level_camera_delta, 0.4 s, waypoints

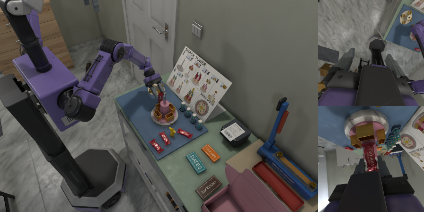R 0 904 858, 43 59 -68, 84 1 54, 38. L -371 513 1158, 0 100 0, 67 0 -74, 94. Base. Camera 1056, 0 76 65, 100 0 0

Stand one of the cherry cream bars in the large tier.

R495508498490498493490 L500500500 B500500500
